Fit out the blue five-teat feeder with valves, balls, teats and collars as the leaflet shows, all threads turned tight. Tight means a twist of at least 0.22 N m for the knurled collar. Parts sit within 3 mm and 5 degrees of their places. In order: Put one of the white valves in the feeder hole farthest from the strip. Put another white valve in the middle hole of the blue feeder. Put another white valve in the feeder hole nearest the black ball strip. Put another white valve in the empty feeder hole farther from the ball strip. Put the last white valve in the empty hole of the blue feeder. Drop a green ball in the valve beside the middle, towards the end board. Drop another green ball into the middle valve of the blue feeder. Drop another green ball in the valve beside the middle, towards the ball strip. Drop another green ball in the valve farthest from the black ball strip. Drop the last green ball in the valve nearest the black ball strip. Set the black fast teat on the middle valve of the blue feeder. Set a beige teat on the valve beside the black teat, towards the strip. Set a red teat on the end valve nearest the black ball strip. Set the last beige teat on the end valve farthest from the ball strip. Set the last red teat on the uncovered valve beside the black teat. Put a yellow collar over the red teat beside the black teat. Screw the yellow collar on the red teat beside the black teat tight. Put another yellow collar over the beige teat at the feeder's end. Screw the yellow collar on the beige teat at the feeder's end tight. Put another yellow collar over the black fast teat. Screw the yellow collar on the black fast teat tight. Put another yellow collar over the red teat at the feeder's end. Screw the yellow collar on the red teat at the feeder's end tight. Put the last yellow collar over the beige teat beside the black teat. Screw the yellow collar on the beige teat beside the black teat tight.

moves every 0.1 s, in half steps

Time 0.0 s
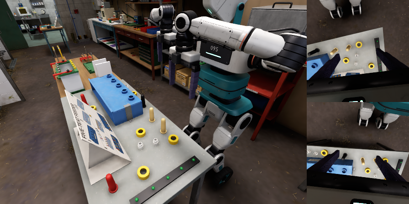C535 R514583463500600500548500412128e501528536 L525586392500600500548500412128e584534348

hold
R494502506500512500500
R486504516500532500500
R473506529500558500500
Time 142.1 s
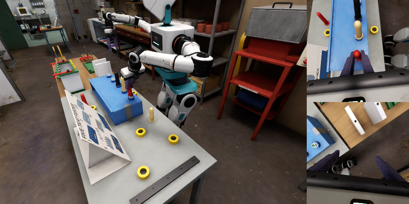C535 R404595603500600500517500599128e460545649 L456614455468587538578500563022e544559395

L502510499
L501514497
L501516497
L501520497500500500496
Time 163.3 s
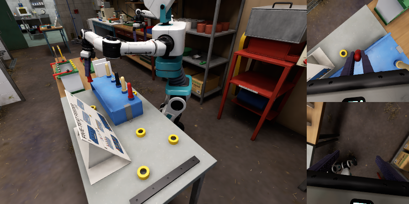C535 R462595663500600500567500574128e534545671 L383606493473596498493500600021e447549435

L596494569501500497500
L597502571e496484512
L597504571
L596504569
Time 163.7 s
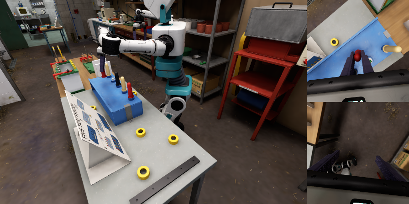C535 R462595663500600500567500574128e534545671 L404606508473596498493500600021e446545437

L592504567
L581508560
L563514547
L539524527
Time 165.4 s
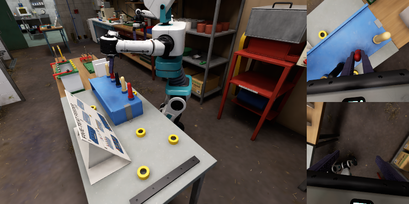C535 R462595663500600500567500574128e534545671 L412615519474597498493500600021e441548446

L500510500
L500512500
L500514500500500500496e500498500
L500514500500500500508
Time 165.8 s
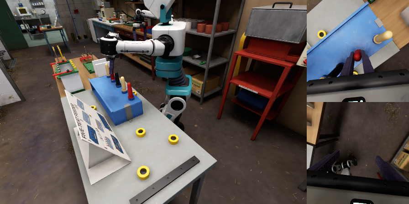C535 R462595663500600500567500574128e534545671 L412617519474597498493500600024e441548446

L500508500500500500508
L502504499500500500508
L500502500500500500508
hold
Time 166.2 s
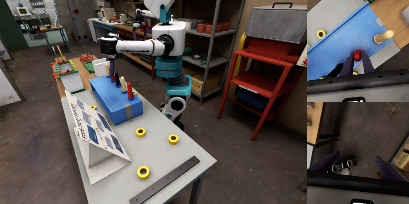C535 R462595663500600500567500574128e534545671 L412618519474597498493500600025e441548446

L500502500500500500508
hold
hold
L500502500500500500516
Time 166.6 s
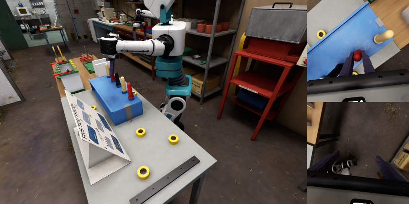C535 R462595663500600500567500574128e534545671 L412618519474596498493500600036e441548446

hold
hold
L500498500
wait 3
L500476500
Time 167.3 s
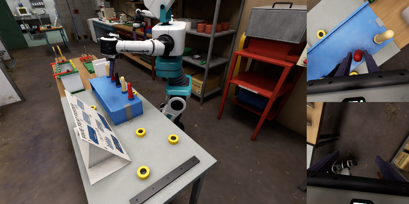C535 R462595663500600500567500574128e534545671 L412618519474596498493500600042e441549446

L500448500
L502418499
L509406499499506498530
L527440497498540494500
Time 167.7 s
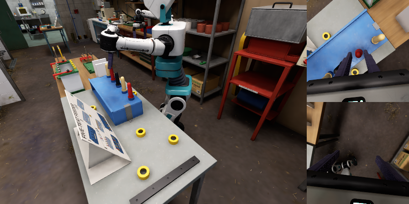C535 R462595663500600500567500574128e534545671 L413602519474597499495500600042e442542446

L545488493498578489500
L554516487497596488500e523520450
L560522486495600489500
L562522486494600490500
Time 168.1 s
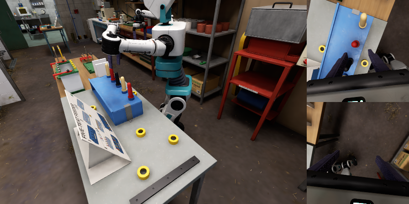C535 R462595663500600500567500574128e534545671 L424603517485598510557500582072e447545436

L561522487492598491500
L555522486491598494500
L550524485490598495500
L542526485487598499500e497506502
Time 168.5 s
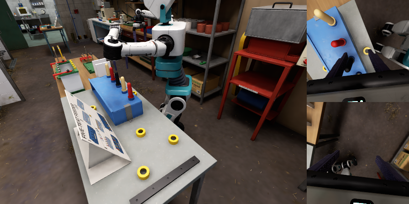C535 R462595663500600500567500574128e534545671 L437608513498599510598500521072e448550433

L539528487488600500500
L535530487488600500500
L532538487489592502500
L535566487492560503500
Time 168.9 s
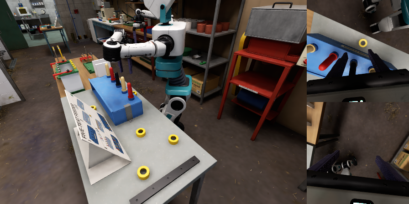C535 R462595663500600500567500574128e534545671 L444615511501600501587500450072e446553435

L539594487497524502500
L531610490500506500500e502548492
L520612494e503548493
L511602498
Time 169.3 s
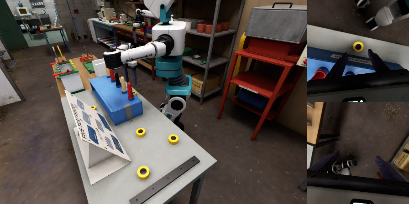C535 R462595663500600500567500574128e534545671 L451637508500600500581500441072e446563434

L504586500
L500562500
L500542500
L500520500
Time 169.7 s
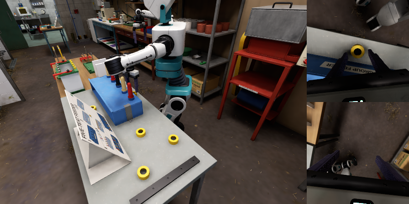C535 R462595663500600500567500574128e534546671 L452652508500600500581500441072e446571435

hold
hold
L500500500
L500504500
L500518500
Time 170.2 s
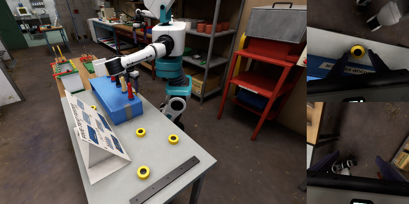C535 R462595663500600500567500574128e534546671 L452653508500600500581500441072e446571435

L498532501
L498536501
L500530500
L500518500
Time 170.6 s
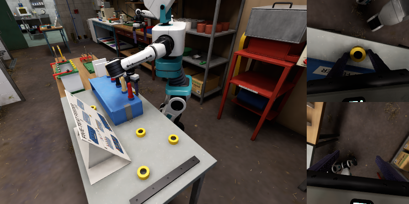C535 R462595663500600500567500574128e534546671 L451660508500600500581500441072e446575436

hold
hold
L500498500500500500475
hold
L500500500
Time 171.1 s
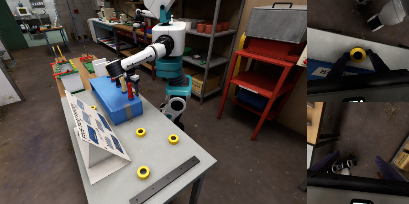C535 R462595663500600500567500574128e534546671 L451661508500600500581500441068e446575436

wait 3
L500502500500500500494
hold
hold
L500478500
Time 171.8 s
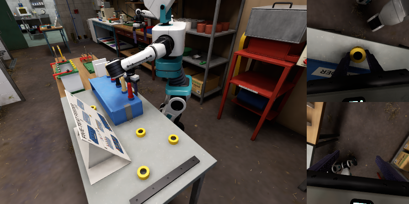C535 R462595663500600500567500574128e534546671 L452660508500600500581500441052e446575436

L498448501
L492418503e497454495
L484398505500494500500e496446498
L478398507500466500500e497452502
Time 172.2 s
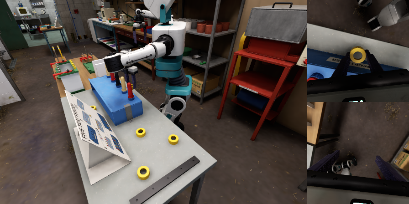C535 R462595663500600500567500574128e534545671 L449641509500600500584501445052e446567434

L475412509499436498500e493458507
L467422512499414498500e493462512
L464426514500404500500e492466514
L459428514500402500500e492468514
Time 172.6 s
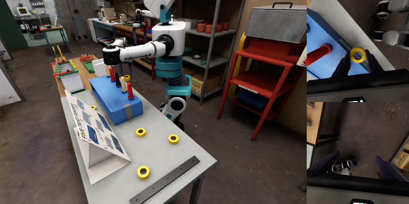C535 R462595663500600500567500574128e534545671 L442624512500600500600500508052e445558436

L456432516500402500500e492466517
L454434517500400500500e492462521
L454432517498398501500
L453430516498400501500
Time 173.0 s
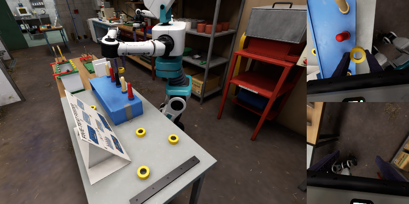C535 R462595663500600500567500574128e534545671 L432609516500600500567500574052e443550441

L455434515500404500500
L463448512501414502500
L471466511499430503500
L481492507498458501500
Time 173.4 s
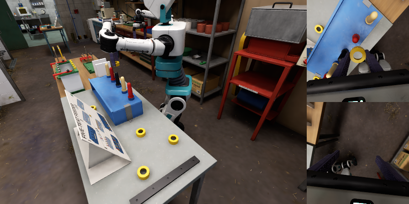C535 R462595663500600500567500574128e534545671 L424599518500600500515500599052e442544446

L488514503500482500500
L496518500
hold
hold
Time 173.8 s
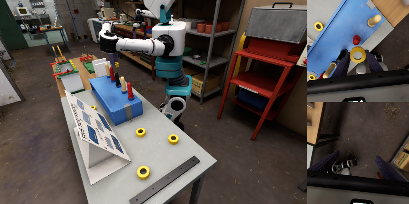C535 R462595663500600500567500574128e534545671 L424602518500600500510500599052e441545446

hold
L479502501
L460506504
L456522505e492504514
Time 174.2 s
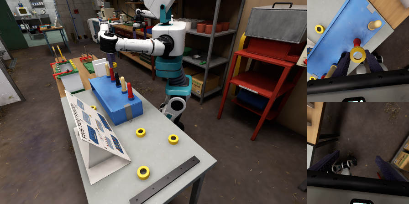C535 R462595663500600500567500574128e534545671 L418603519500600500511500599052e441545448

L462540503
L478558502
L493570500
L500570500
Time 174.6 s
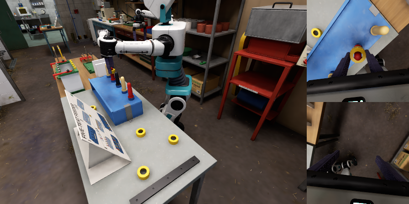C535 R462595663500600500567500574128e534545671 L414616519500600500511500599052e439550449

L501562502
L500548500
L500534500
L500524500
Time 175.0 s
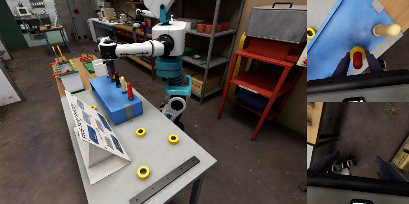C535 R462595663500600500567500574128e534545671 L414626519500600500511500599052e439555448

L500522500
L500520500
L500516500
L500510500
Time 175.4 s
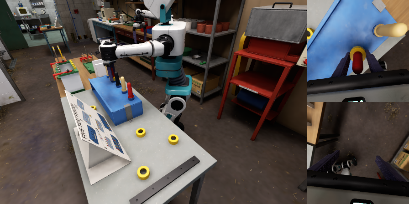C535 R462595663500600500567500574128e534545671 L414629519499600500511500599052e439557448

hold
hold
L502506499499544498500
L502506499499590498500
L502506499500608500500e500502500
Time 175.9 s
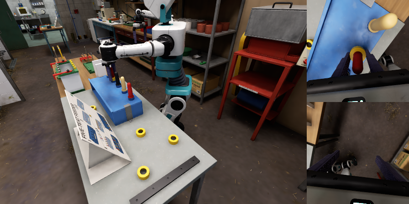C535 R462595663500600500567500574128e534545671 L414629519499600500542500591052e439558448

L502506499500610500500
L502506499499610498500
L503506501499610498500
L503506501499610498500
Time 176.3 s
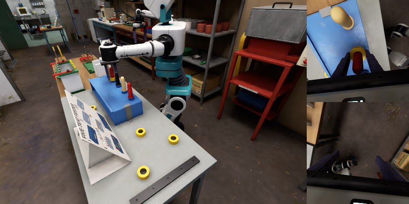C535 R462595663500600500567500574128e534545671 L414629519500600500595500532052e439558448

L503506501500610500500e499496503
L503506501500608500500
L503506501498608501500
L503506501498610501500
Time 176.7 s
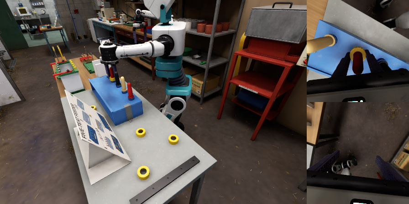C535 R462595663500600500567500574128e534545671 L414629519500600500588500453052e439558448

L503506501500610500500
L503506501500610500500
L503506501500610500500
L503506501500610500500
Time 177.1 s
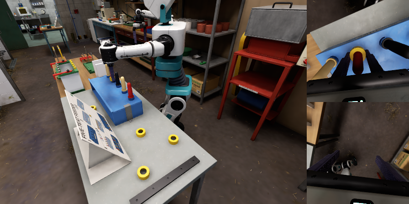C535 R462595663500600500567500574128e534545671 L414629519500600500526500404052e438559448

L503506501500610500500e500500500
L503506501500610500500
L504506500500610500500
L504506500499610498500
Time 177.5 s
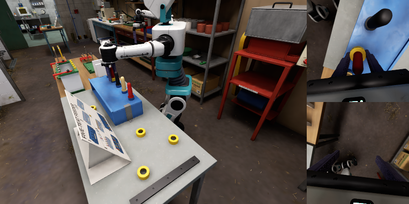C535 R462595663500600500567500574128e534545671 L414630519499600500448500415052e439559448

L503506498499602498500
L503506498500564500500
L502506499500524500500
hold
